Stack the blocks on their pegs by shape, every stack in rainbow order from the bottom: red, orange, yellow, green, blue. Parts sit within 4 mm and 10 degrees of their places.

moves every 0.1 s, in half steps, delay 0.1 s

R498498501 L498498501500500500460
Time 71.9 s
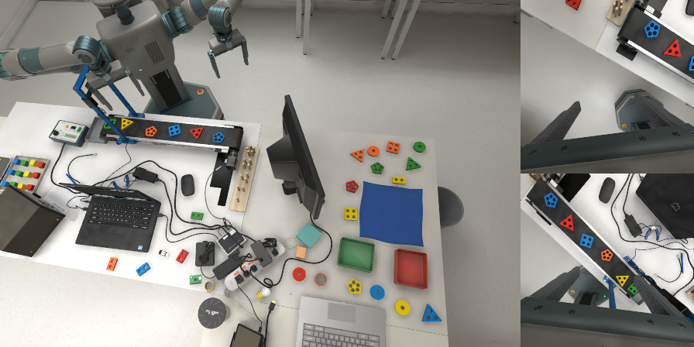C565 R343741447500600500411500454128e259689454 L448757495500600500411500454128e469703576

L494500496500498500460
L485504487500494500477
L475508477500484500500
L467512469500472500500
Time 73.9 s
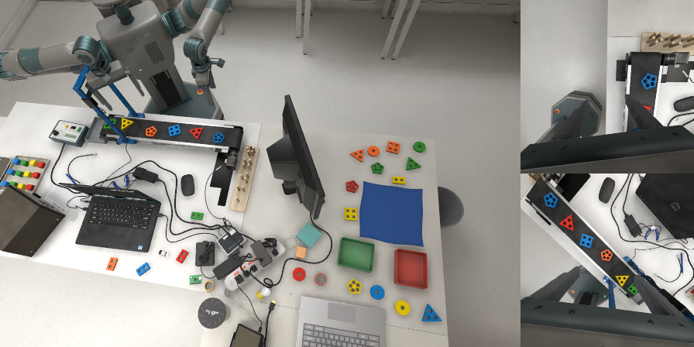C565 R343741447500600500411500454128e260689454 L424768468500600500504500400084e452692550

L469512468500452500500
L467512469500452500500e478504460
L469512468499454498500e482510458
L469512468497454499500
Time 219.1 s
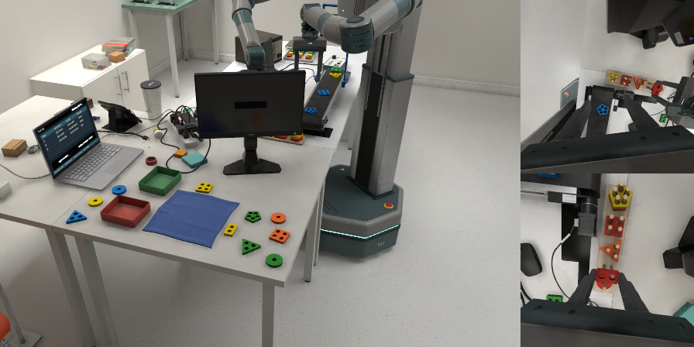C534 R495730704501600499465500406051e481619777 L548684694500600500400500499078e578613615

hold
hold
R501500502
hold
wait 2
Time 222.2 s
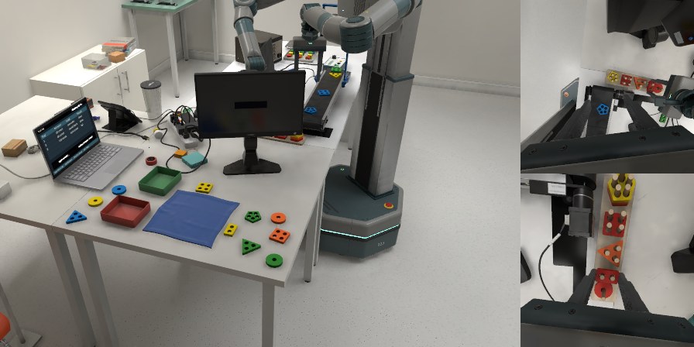C534 R495739703501600499465499407051e483626775 L548684694500600500400500498078e578613615

R503512501
R501512502
R501512502
R501512502
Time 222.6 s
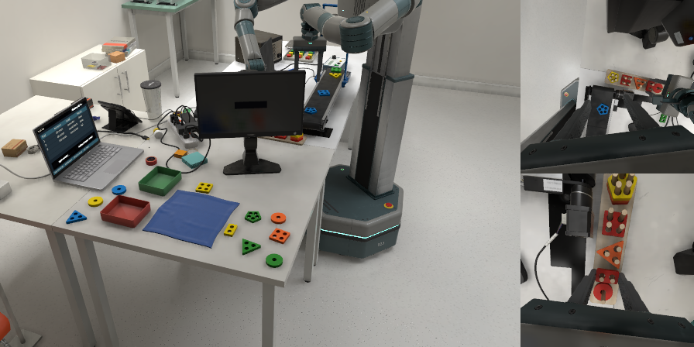C534 R495742703501600499465499406051e484628775 L548684694500600500400500498078e578613615

R501512502
R502512503
R501512502
R501512502
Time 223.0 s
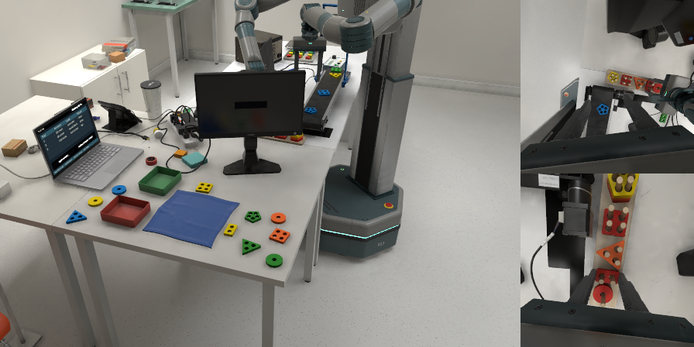C534 R495744703501600499465499406051e485630774 L548684694500600500400500498078e578613615

R501512502
R501512502498500501510
R501506502498500501508
R501502502
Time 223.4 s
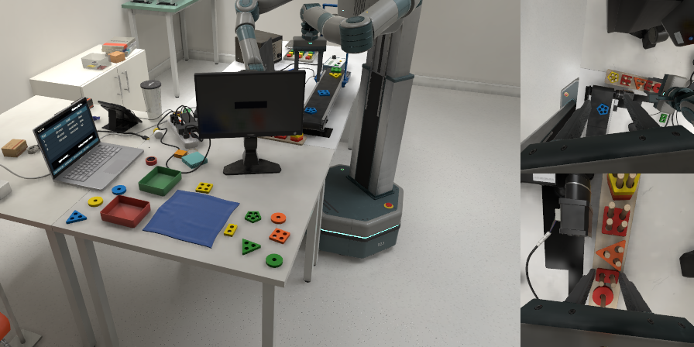C534 R495747703501600499465499406061e485631774 L548684694500600500400500498078e578613615

R501498502500500500500
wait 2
R501480502
R501460502e490468500
R501428502e483450507
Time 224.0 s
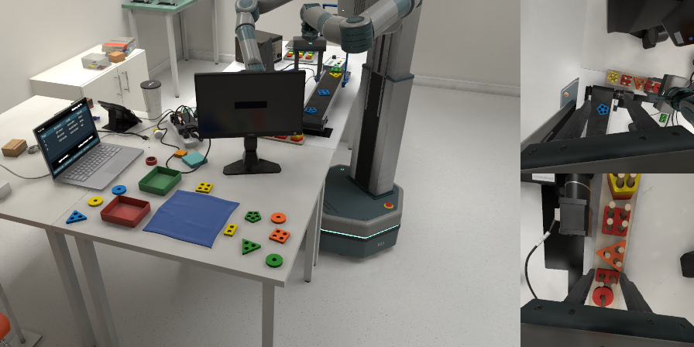C534 R495746703501600499465499406059e485632774 L548684694500600500400500498078e578613615

R500410507500498500500e478438515
R492404527500494500500
R483414553500486500500
R468438585502478499500
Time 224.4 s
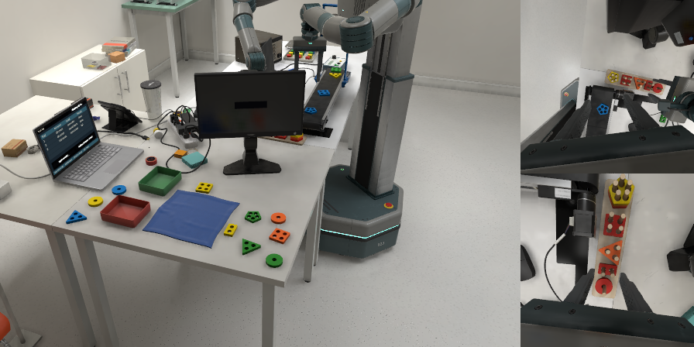C534 R495733704501600498466498406059e481621777 L548684694500600500400500499078e578613615

R461462606502472499518
R456482621502468499500e480470606
R454492625500466500500e485472607
R454496625500466500500
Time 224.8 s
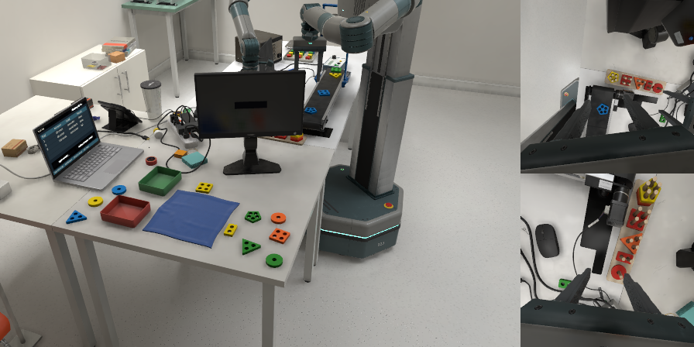C534 R488724721501600499481499402077e476613794 L548684694500600500400500498078e578613615

R454498625500464500500
R454498625503462501500
R454498625503462501500e507482599
R456498624503462501500e511480599
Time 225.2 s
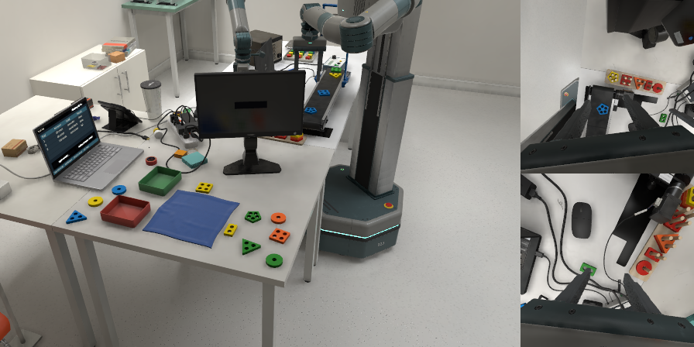C534 R479724743501600499503499400077e475609814 L548684694500600500400500498078e578613615

R456498624500462500500e519492606
R456500624500460500500e527504615
R454498625500460500500
R454498625501458502500
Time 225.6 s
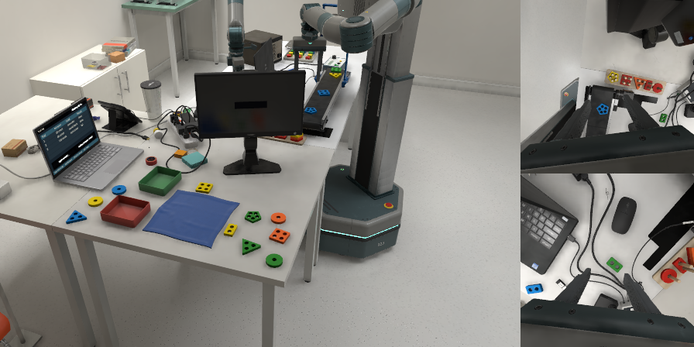C534 R471724764501600499526499403077e478607834 L548684694500600500400500498078e578613615

R453498623501458502500
R455498622501460502500e539502590
R455498622501460502500e541504586
R456498624501460502500
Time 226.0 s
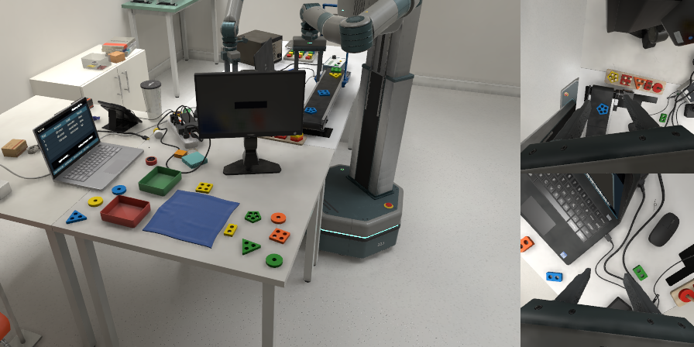C534 R462724786501600499549499413077e484606851 L548684694500600500400500499078e578613615

R454498625500460500500
R456498624502462499500
R455498622501462502500
R455496622501464502500e532494544
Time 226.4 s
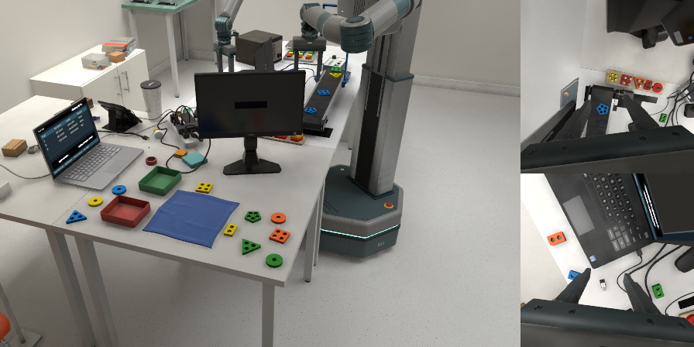C534 R454724808501600499569499427077e492607865 L548684694500600500400500499078e578613615

R455498622501464502500
R455502622501466502500
R458514620501468502500
R460528609501472502500
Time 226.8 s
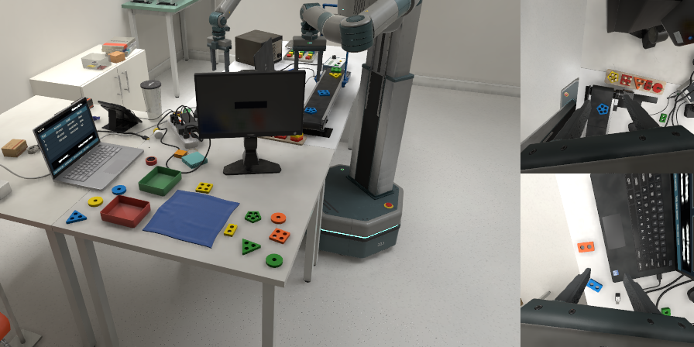C534 R445725829501600500583499444077e497606873 L548684694500600500400500499078e578613615

R467544590501476502500
R478556563501484502500
R487558538
R496546515
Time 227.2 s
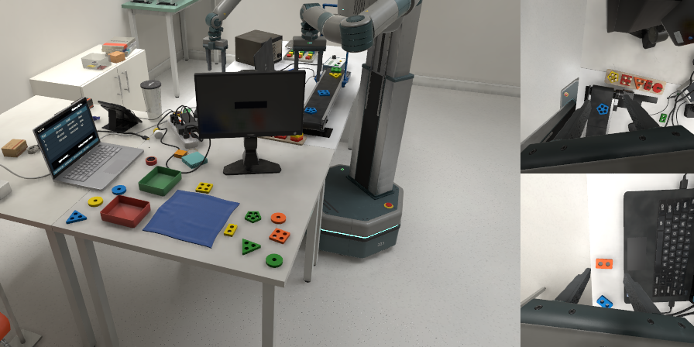C534 R438732846500600500590499457077e498610874 L548684694500600500400500498078e579613615

R499532506
R503516501
hold
hold
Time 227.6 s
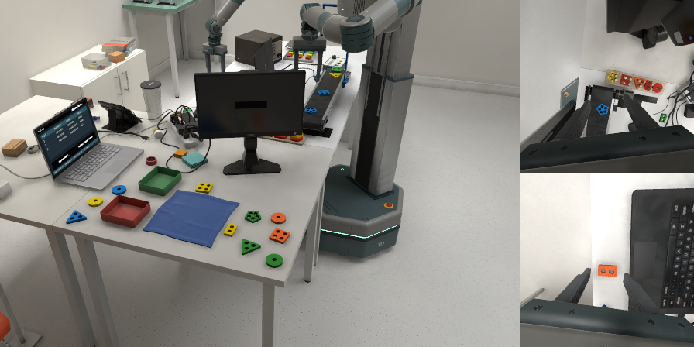C534 R437739848500600500591500458077e497614871 L548684694500600500400500498078e579613615

hold
hold
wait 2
R503494498
hold
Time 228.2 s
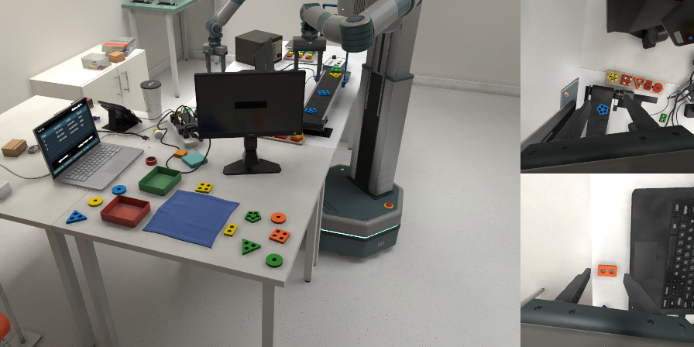C534 R438739848500600500591500458077e497614871 L548684694500600500400500498078e579613615

hold
hold
R502508499500494500500
R503520498500488500500e484514480
R503540498500486500500
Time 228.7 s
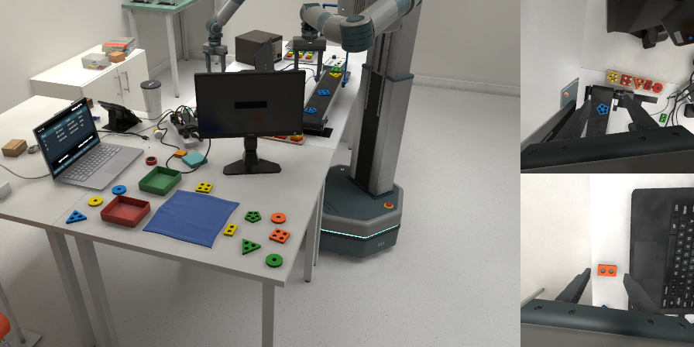C534 R438739848500600500591500458077e497614871 L548684694500600500400500498078e579613615

R503548501500490500500
R503544501500494500500
R503532501
R504516499
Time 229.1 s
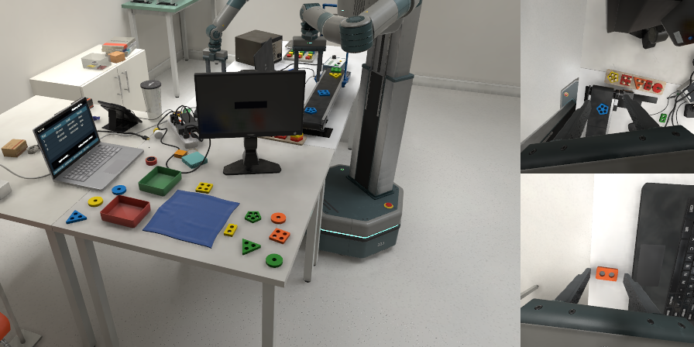C534 R438747848500600500594500465077e495619867 L547684694500600500400500498078e578613615

hold
R502498499
R502496499500500500460
R502496499500500500460
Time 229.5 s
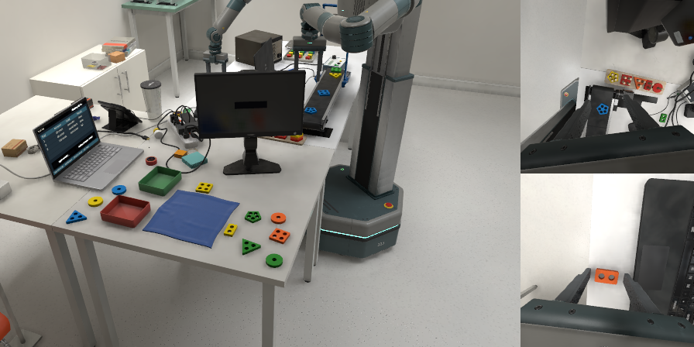C534 R438750848500600500594500465077e495621866 L548684694500600500400500499078e578613615

R502498499500500500460
R502498499501500502460
R502498499501500502490
R503498501500500500490
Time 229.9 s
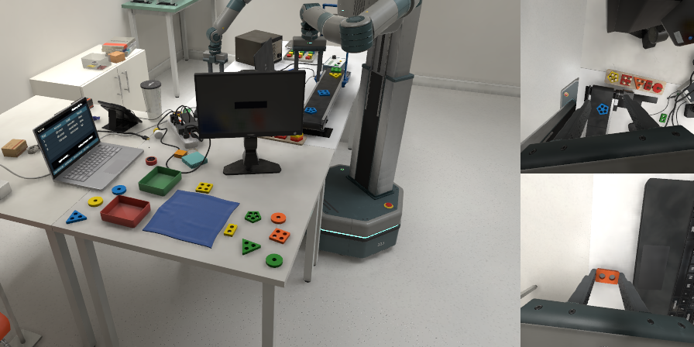C534 R438750848500600500594500465051e494621866 L548684694500600500400500498078e578613615

R503498501500500500490
hold
hold
hold
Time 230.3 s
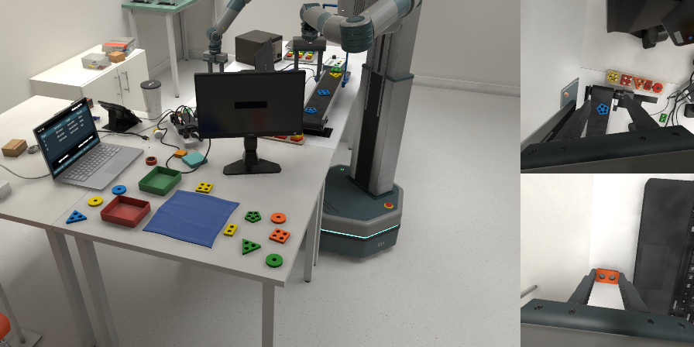C534 R438750848500600500594500465051e494621866 L548684694500600500400500498078e578613615

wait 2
R502478499
R503456498
R505422489500492500500
R511400481500484500500
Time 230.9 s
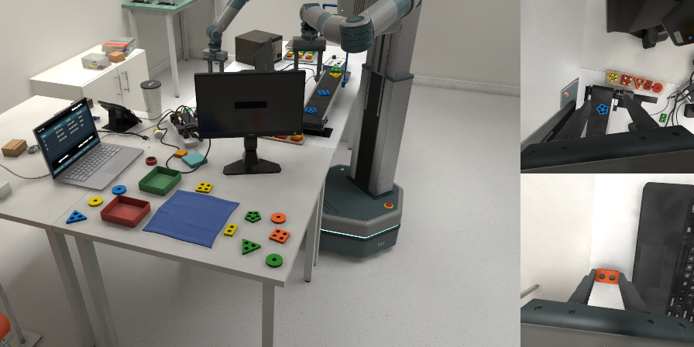C534 R438746848500600500594500465051e495619867 L547684694500600500400500499078e578613615

R519390456500476500500
R529398432500470500500
R540426405499466498500
R546454387501464497500e483480482
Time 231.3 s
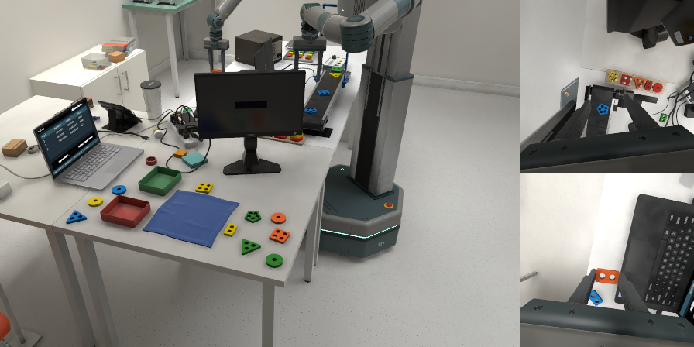C534 R441728840499600500598501480051e499609875 L548684694500600500400500498078e578613615

R550478377501462497500e472488466
R551490371500460500500e464492454
R551496371499460498500
R551496371499460498500
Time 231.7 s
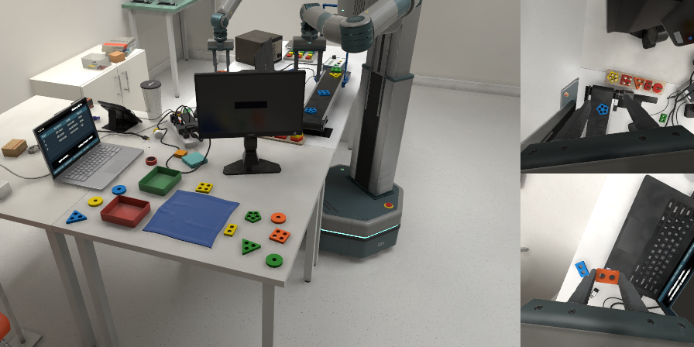C534 R449724819500600500600500503051e496606871 L547684694500600500400500498078e578613615

R552496373499460498500
R553498372500458500500
R552498370500456500500e455504419
R552498370500456500500e454502410
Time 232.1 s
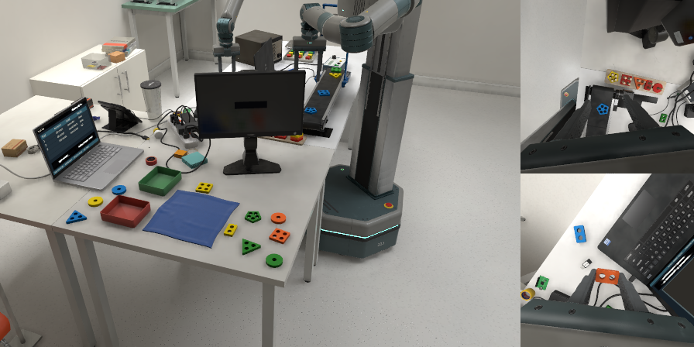C534 R458724796500600500596500528051e489607860 L548684694500600500400500499078e578613615

R551496371499458498500e455504402
R552496373499458498500e459508397
R552496373499458498500
R552498373498458501500
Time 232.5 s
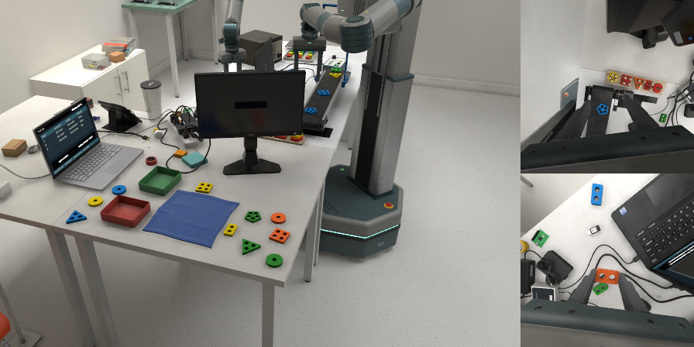C534 R467724774501600500586499552051e481607844 L548684694500600500400500499078e578613615

R551498371498458501500
R551498371498458501500e476508379
R552498373500460500500e481506375
R552498373500460500500
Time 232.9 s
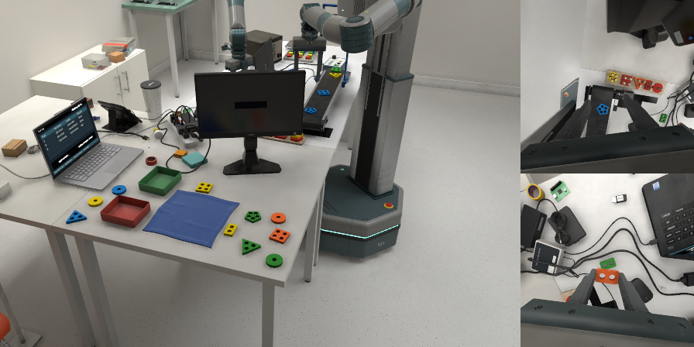C534 R476724752500600500569500572051e476609825 L548684694500600500400500498078e578613615

R552496373500462500500
R553496372497462499500
R552498373497464499500
R550500374498466501500
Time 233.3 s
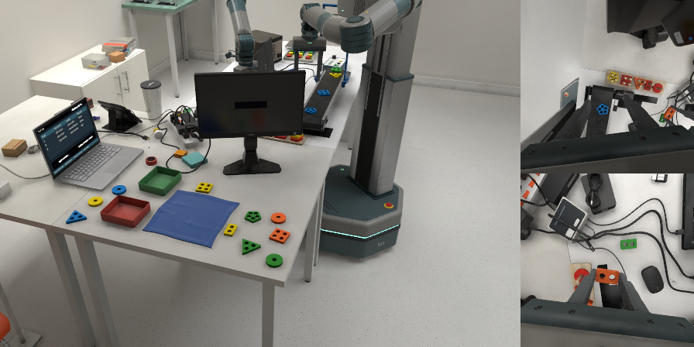C534 R485724729501600500551500586051e475611803 L548684694500600500400500498078e578613615

R549506380500472500500e521518374
R544514390500478500500
R534526414
R524536443
